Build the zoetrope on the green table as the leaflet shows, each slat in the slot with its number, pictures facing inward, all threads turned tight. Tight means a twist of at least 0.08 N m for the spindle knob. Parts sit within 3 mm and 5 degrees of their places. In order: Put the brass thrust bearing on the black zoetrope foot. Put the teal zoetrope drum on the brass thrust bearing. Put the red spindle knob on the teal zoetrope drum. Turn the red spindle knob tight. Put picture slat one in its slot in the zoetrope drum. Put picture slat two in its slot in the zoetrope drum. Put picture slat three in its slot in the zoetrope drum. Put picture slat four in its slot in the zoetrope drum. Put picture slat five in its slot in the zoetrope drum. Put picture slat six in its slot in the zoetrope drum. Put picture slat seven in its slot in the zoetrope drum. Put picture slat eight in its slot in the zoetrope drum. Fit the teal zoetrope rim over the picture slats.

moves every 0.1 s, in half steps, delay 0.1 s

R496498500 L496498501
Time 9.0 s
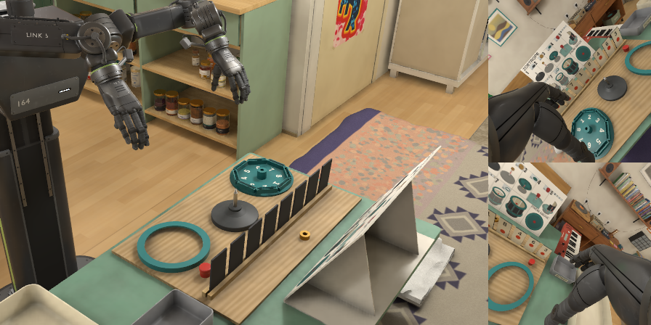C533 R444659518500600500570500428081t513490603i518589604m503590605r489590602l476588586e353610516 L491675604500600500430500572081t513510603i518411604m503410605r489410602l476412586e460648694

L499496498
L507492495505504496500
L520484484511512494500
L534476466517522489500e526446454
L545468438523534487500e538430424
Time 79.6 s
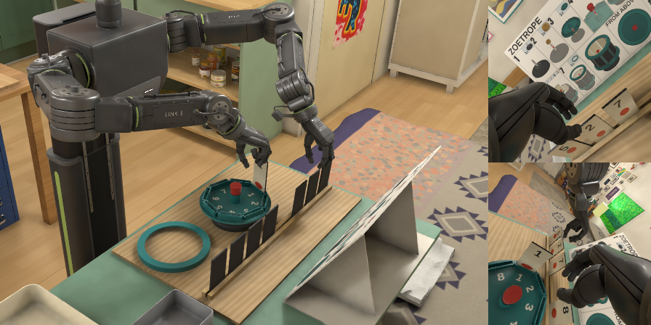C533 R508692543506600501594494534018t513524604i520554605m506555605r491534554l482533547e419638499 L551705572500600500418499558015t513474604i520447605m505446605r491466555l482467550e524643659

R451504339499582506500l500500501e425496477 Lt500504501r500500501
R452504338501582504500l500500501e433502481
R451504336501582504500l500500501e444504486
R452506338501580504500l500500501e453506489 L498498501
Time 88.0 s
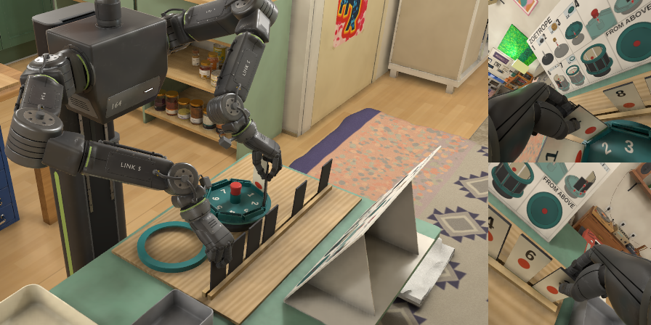C533 R493718487500600500582500442000t513531605i520543606m506543605r492534548l482534544e402649493 L519704552507600502401507509000t513468604i520455605m506455605r492464547l481465542e506620615

R500494503 L498496504t500501500i500498500m500498500
R498476504 L498482504t500502500i500498500m500498500
R496450508 L501460504t500503500i500497500m500497500
R489414522e481458501 L516434516498506501500t500507500i500493500m500493500r500501503l500501501
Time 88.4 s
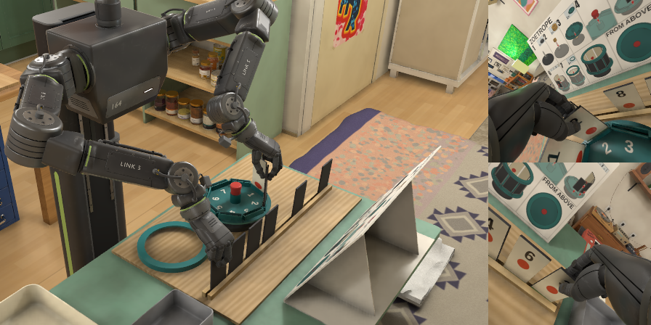C533 R493716487500600500582500442000t513531605i520543606m506543606r492534548l482534544e401648493 L519702552507600502401507509006t513470604i519453605m506452605r492465547l481465542e506619616

R489390544502504499500 L535418532498512501500t500505500i501493500l501502504
R515398577503516493500m498493496r500501499l500501499 L569434559498524504500r500501506l500501503e531466603
R550422609506528488500 L597462583499534506500l501501505e554496636
R580450632507538485500 L619488600500542507500t500501500i500499500e573542664
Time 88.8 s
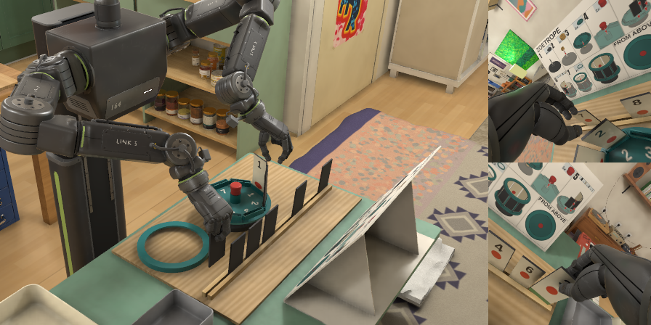C533 R493702494502600501579499439000t513532604i520543606m505543605r492535547l482535543e399642493 L525692556506600500402506516017t513475604i520446605m506446605r492466551l482466546e508614625

R595468639507542483500 L629502607500544507500r500500502l500501503e574576678
R585480638506538484500e627480552 L633506609499546506500r500500502e556586673
R566488632504530485500e615462563 L629510607501544504500l500500501e536586658
R535498622502520489500e596448564 L617530601500542503500e520586630
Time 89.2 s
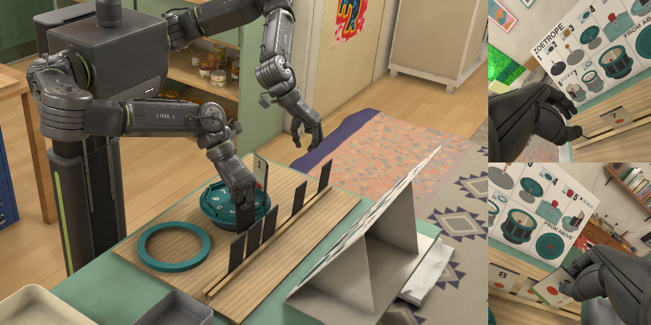C533 R507697515511599503564495424000t513532604i520544606m504543605r492535547l482535543e417638498 L545692572501600499408502540018t513476604i520446605m506446605r492466554l482467549e519622651

R514508610e576442564 L601554588501536502500
R499514596e561458555 L570572561500526500500l500500501
R493516581e548468547 L539576534500514500500
R492512555e532482531 L514556512
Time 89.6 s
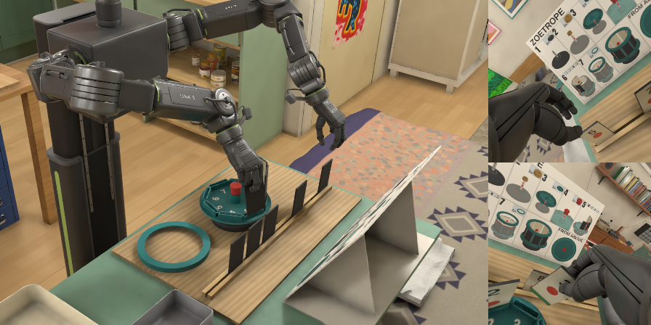C533 R510698533515599503559493420000t513532604i520544606m504543605r492535547l482535543e430630508 L560700585500600499417500556018t513476604i520446605m506446605r492466555l482467550e522634668

Rr499501500
Rm501494498
L494502499
hold
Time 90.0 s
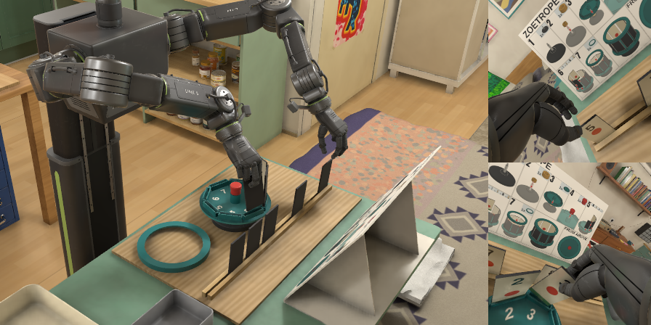C533 R510699538515599503559493420000t513532604i520544606m505543606r491536547l482535543e434627512 L561706586500600500418500557018t513476604i520446605m506446605r492466555l482467550e522637669

Rm499493496
hold
hold
R496500498
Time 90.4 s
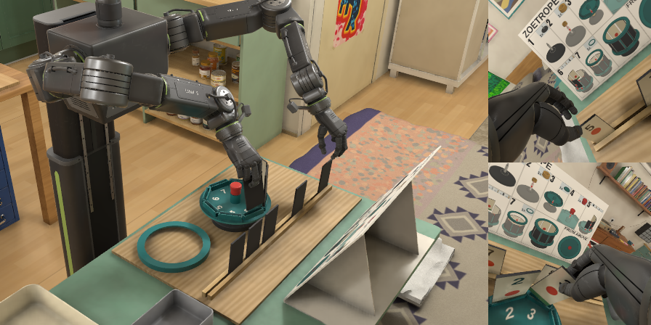C533 R510699538515599503559493420000t513532604i520544606m504543606r491536547l482535543e434627512 L561706586500600499418500557018t513476604i520446605m506446605r492466555l482467550e522637669

L496496498
R496500498
hold
hold
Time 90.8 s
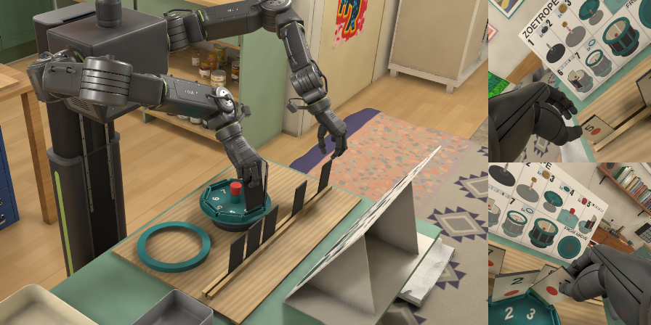C533 R510699538515599503559493420000t513532604i520544606m504543606r491536547l482535543e434628512 L561706586500600500418500557018t513476604i520446605m506446605r492466555l482467550e522637669

R497498500
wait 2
R496498501496496501500
R495500503488490501500
R495502503487488502500
hold
R498504501t501516494m501494497
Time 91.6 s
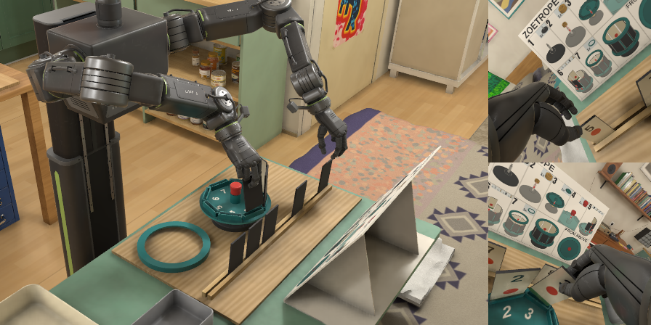C533 R509700538514599499563490423000t513532604i520544606m504543606r491536547l482535543e434627513 L561706586500600499418500557018t513476604i520446605m506446605r492466555l482467550e522637669

R497508500
R496512498
R493510497
R492508496498500501500
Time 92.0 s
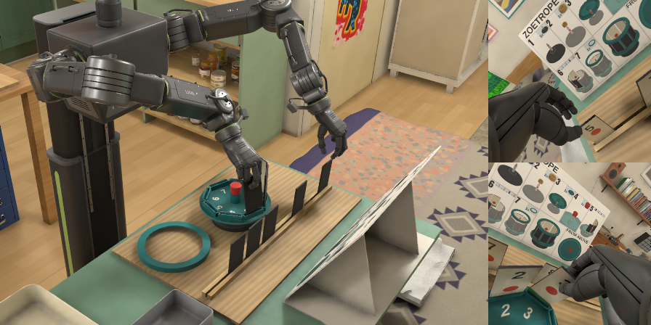C533 R509701538514599498563489423000t513532604i520544606m506543606r491536547l482535543e435628513 L561706586500600499418500557018t513476604i520446605m506446605r492466555l482467550e522637669

R493506497497500502500
R497506500495500506500
R503506505491500509500e522492524
R506506508491500511500
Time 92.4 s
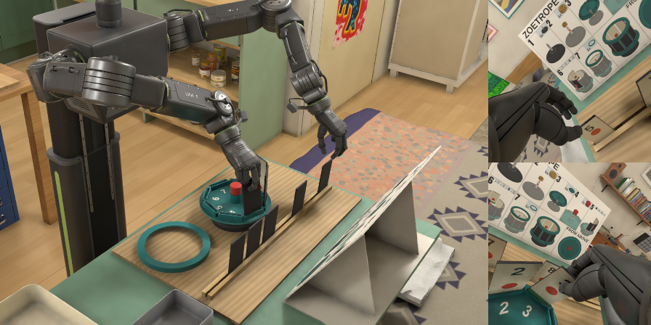C533 R509702537512599496564489424000t513532604i520544606m506543606r491536547l482535543e436628514 L561706586500600500418500557018t513476604i520446605m506446605r492466555l482467550e522637669

R510506510489500512500e533482540
R510506510490500514500e530482540
R507506507492500510500e527488535
R505506504495500506500
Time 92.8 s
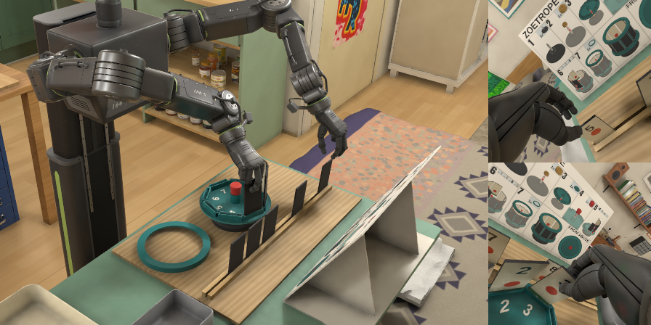C533 R510704538505599491564489424000t513532604i520544606m506543606r491536547l482535543e441625520 L561706586500600499418500557018t513476604i520446605m506446605r492466555l482467550e522637669

R501504502
R500502500498500501500
R497500500
hold
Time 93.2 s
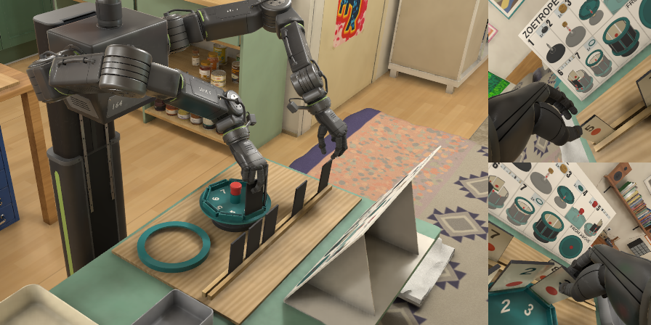C533 R511704539503599489565489424000t513532604i520544606m506543606r491536547l482535543e442625521 L561706586500600499418500557018t513476604i520446605m506446605r492466555l482467550e522637669

hold
R503496505500488500500
R511494509500474500500
R521494519500452500500e487520475
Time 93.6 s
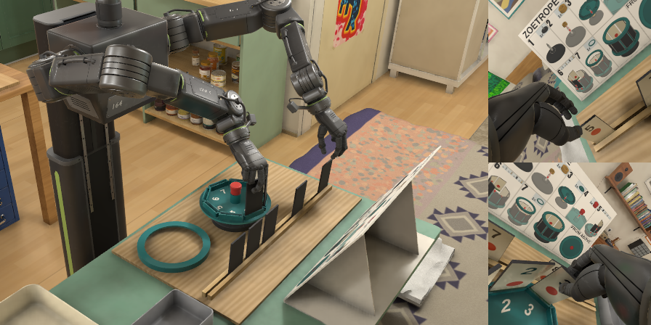C533 R512704539503599489567490426000t513532604i520544606m506543606r491536547l482535543e442625521 L561706586500600499418500557018t513476604i520446605m506446605r492466555l482467550e522637669

R528496529500436500500
R528498539500424500500
R525498543502418499500
R520498549502416499500
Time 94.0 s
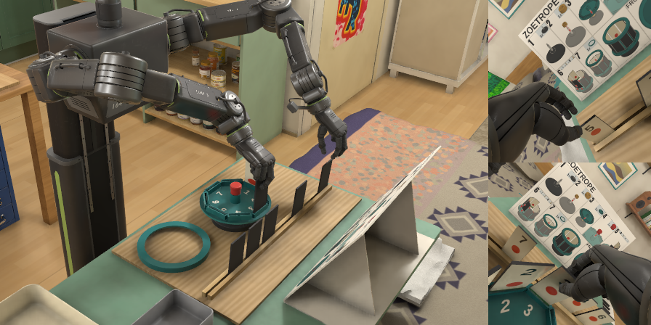C533 R517704545506599490590490457000t513532604i520544606m506543606r491536547l482535543e439628517 L561706586500600499418500557018t513476604i520446605m506446605r492466555l482467550e522637669

R516498550500416497500e487504485
R510498552500416497500e490496492
R505498553502416499500
R497498556502416499500
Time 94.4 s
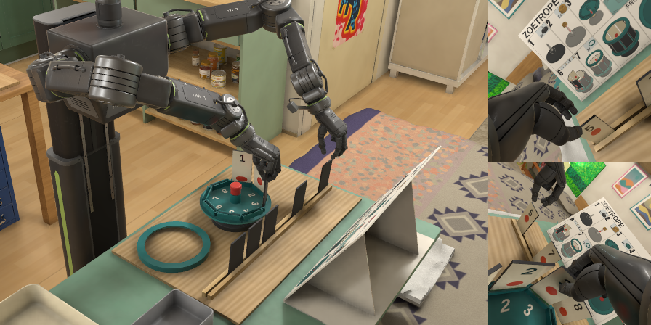C533 R519704552510599493599490495000t513532604i520544606m506543606r491536547l482535543e438628515 L561706586500600499418500557018t513476604i520446605m506446605r492466555l482467550e522637669

R492498555503416500500e501486509
R485498555502416499500e501498502
R481496550503420498500e498524487
R481496543503430498500
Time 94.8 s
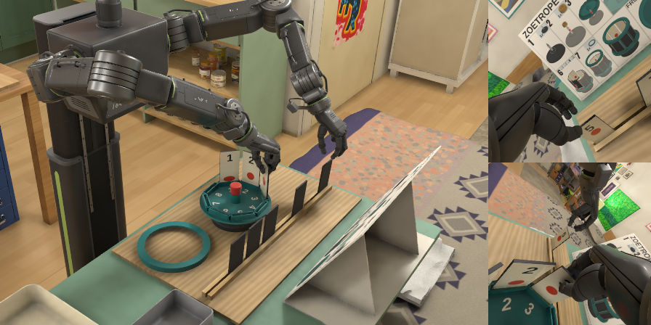C533 R518704561510599499590491543000t513532604i520544606m506543606r491536547l482535543e437627515 L561706586500600499418500557018t513476604i520446605m506446605r492466555l482467550e522637669

R481498533503444498500
R483502521502462499500
R488502511502480499500t501513495i499494498m499495497
Rt500504499i500498499m500498499
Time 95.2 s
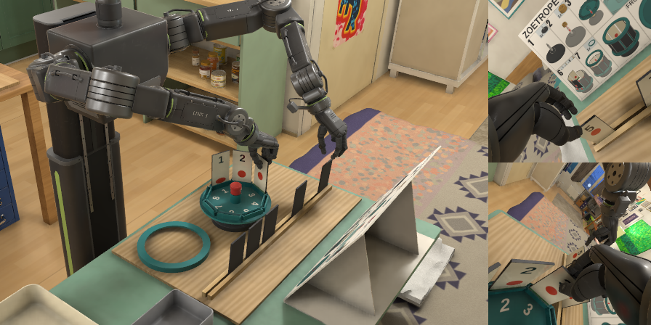C533 R516704565511599502577490563000t513532604i520544606m506543606r491536547l482535543e436633512 L561706586500600499418500557018t513476604i520446605m506446605r492466555l482467550e522637669

Rt500499500i500501500m500501500 L496498501
Rt500499500m500501500
R496496501t500498500i500502500m500502500
R496482501t500498500i500502500m500502500
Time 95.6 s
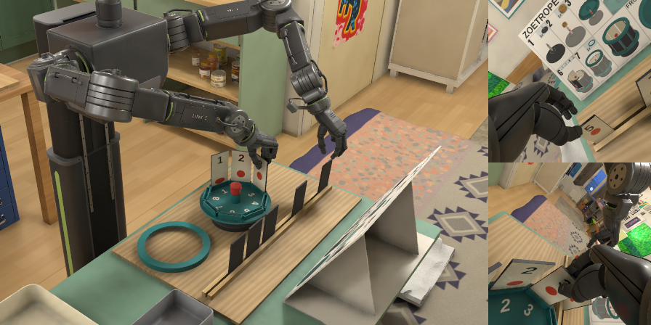C533 R516704566511599503576490565003t513530605i520545606m506545606r491536547l482535543e436635511 L561706586500600499418500557018t513476604i520446605m506446605r492466555l482467550e522637669

R496462498t500495500i499507500m500507500r500499501l500499501
R496434491500506500500t499493500i499509500m500510500r500498503
R494418475501518502500t499496500r500498505l500498504e474450498
R493430444500542503500m499504500l500499503
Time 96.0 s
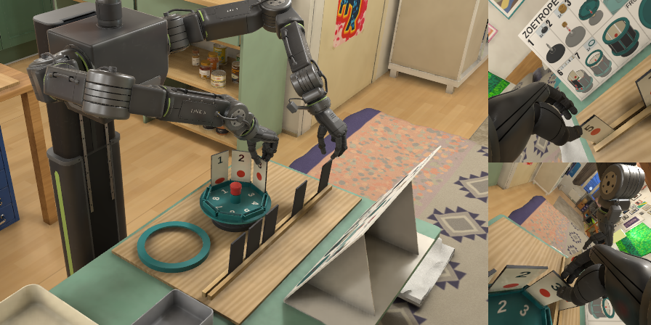C533 R516698565511599502577490564015t513524605i520552606m506553606r491534549l481534544e435633511 L561706586500600499418500557018t513476604i520446605m506446605r492466555l482467550e522637669

R491458411499568506500l501499505e462414512
R488482386500588507500i500500499r500500502e461442500
R489496373501598509500l501500503e465474488
R489502366501602509500r500500502
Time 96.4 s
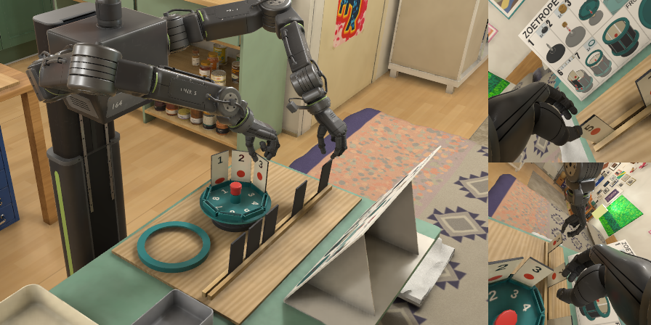C533 R515692552508600499594493534018t512524605i519555605m505555606r491534553l482533549e429621511 L561706586500600499418500557018t513476604i520446605m506446605r492466555l482467550e522637669

R489504363503604508500l500500501e476508480
R489504363502604506500r500500502e483518480
R488508369503602505500e492520486
R489530383503588505500
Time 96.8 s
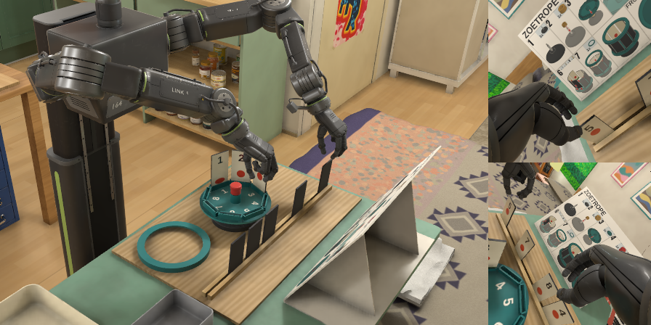C533 R513692528502600499596498473018t512524605i519555605m505555606r491534555l482533550e424622508 L561706585500600500418500557018t513476604i520446605m506446605r492466555l482467550e522637669

R491556404503572505500e515544490
R492572437501546504500e520560486
R494576467500526503500
R495556486
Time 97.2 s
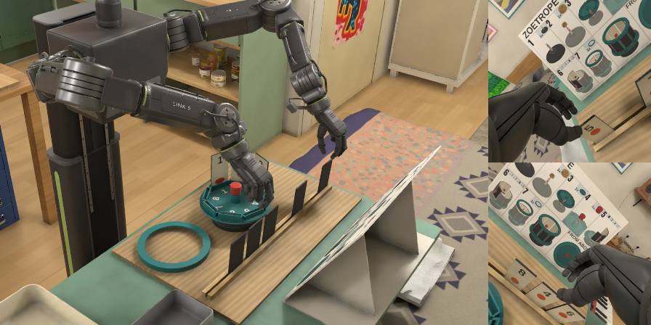C533 R512700516500600501584500445018t512524605i519555605m505555606r491534555l482533550e425626506 L561706586500600499418500557018t513476604i520446605m506446605r492466555l482467550e522637669

hold
R497512500
hold
hold
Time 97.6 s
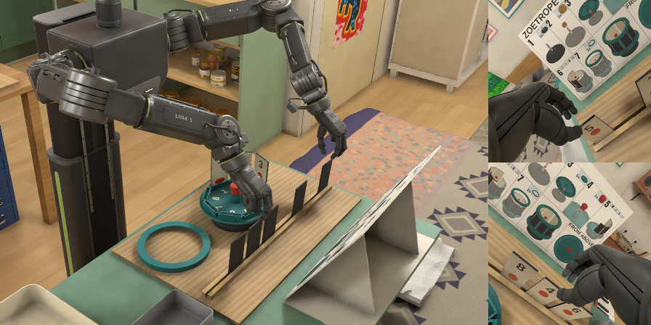C533 R512706515500600500582500443018t512524605i519555605m505555606r491534555l482533550e426632505 L561706586500600500418500557018t513476604i520446605m506446605r492466555l482467550e522637669

hold
R500524500
R501548502500500497500
R500568503
R498570501t500504499i500498500m500496499
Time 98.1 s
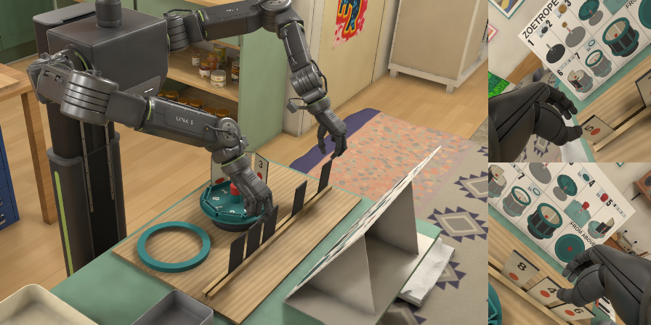C533 R512710516500600500582500443018t512524605i519555605m505555606r491534555l482533550e428635505 L561706586500600499418500557018t513476604i520446605m506446605r492466555l482467550e522637669

R496552501t500506499i500496500m500494499
R496530501t500506500
Ri500496500m500495500
Rt500503500i500496500m500496500
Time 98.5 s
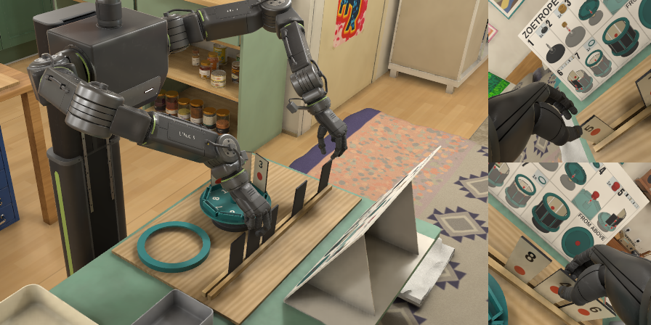C533 R512718516500600500582500443009t512529604i519551605m505550605r491534555l482533550e429639505 L561706585500600500418500557018t513476604i520446605m506446605r492466555l482467550e522637669

Rt500505500i500496500m500496500
Rt500505500i500496500m500495500
Rt500503500i500496500m500497500
Rt500499499i500495500m500500499
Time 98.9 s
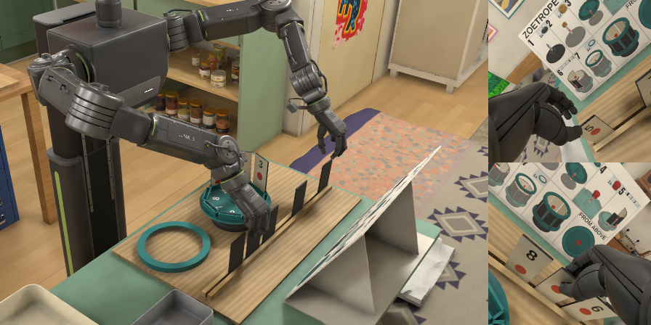C533 R512718516501600500582500443002t512532605i520547605m505546606r491534555l482533550e429640505 L561706586500600499418500557018t513476604i520446605m506446605r492466555l482467550e522637669

Rt500503499i500497500m500498499
Rt501510497i500498499m500496498r500500499
R498496501t502517495i499497498m499493497r500500498l501500498 L497502500
R497478502t502519493i498495497m499492496e501482504 L496522501
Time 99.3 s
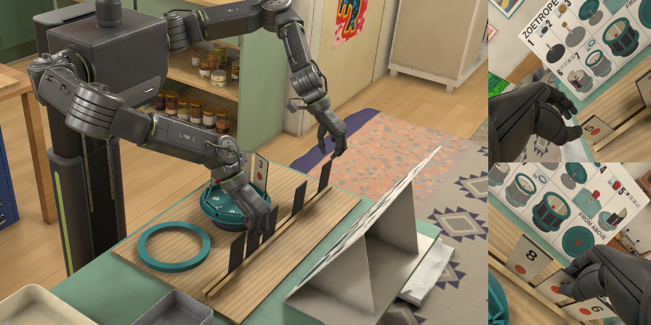C533 R512718516501600500582500443001t512531605i520545606m506545605r491534555l482533550e429640505 L561706586500600500418500557018t513476604i520446605m506446605r492466555l482467550e522637669

R495454506t502517494i498493497m499491496r500500497 L496546501502500499500e508530490
R488424528500498500500t502515494l501500498 L497564502e509546491
R487406555r500500498 L497566502t500498500i500503500m500502500
R515408585498492501500r500500498l500500498 L497550502500502500500t500496500i500505500m500505500
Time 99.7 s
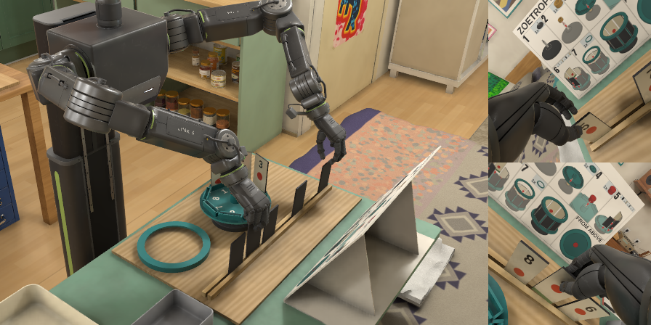C533 R512711517501600500582499443000t513534605i520546605m506545606r491534552l483533547e427633505 L561713585500600500418500557018t513476604i520446605m506446605r492466555l482467550e523643668

R551422604500486503500 Li500505500
R580438617500478503500t501515494r500500498l500500498e577478568 Lt500496500i500505500m500505500
R588450622501468502500e578490570 L498504501500500500500t500496500i500505500m500505500
R559472612507450495500r500501498l500501498e545500539 L498500501i500505500m500505500
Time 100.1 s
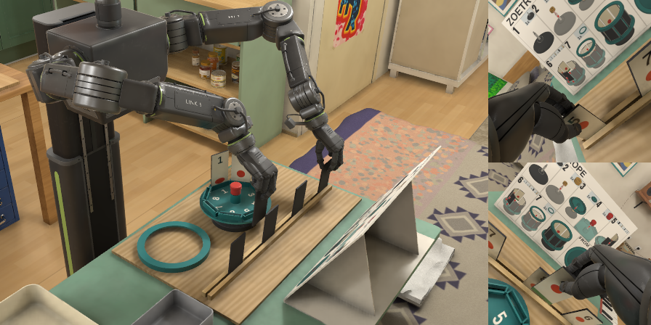C533 R519699533500600500586500449000t513534605i520546605m506545606r492533550l482533545e437628514 L561718586500600500418500558008t513472604i520451606m506451605r492466555l482467550e524645667

R519492597512436489500 Lt500496500i500506500m500505500
R477510568517438483500 Lt500496500m500505500
R454518542521450481500 Lt500498499i500502499m499501499
R456516521518470485500m499491495r500501499l500501499 Lt501492497i499504498m499503498r500500499l500500499
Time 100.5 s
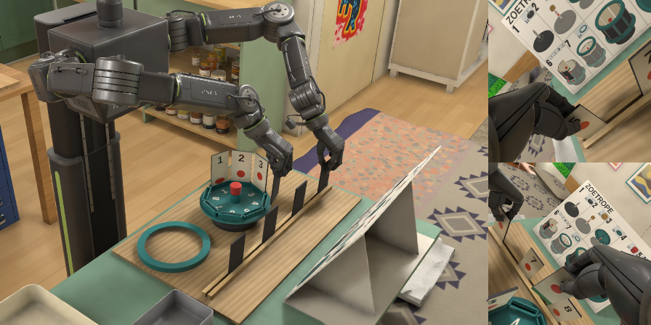C533 R524697547503600504597499474000t513534605i520546605m506545606r492534549l482534544e438629514 L561718586500600500418500558002t513470605i520456606m506456606r492466555l482467550e524645667

R471510511 Lt501486494i498506497m499505496r500500497l501500498
R486504505507494495500 Lt502484494i498504497
Lt502483494i498506497m500506497l501500498
Rr500501499 Lr500500498l501500498
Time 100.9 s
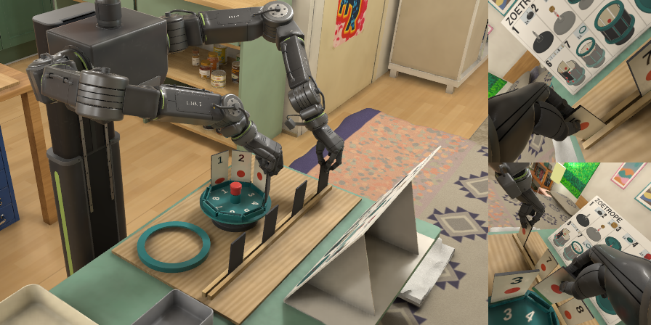C533 R519699550508599512599493487000t513534605i520546605m506545605r492535548l482535543e432633509 L561718586500600500418500557000t513469604i519457606m505457604r492466552l483467548e524645667

Lt501485495i499508497r500500498
Lm499507497r500500498l500500498
R492500499499496498500
R487502499498490497500 Lr499500498l500500498
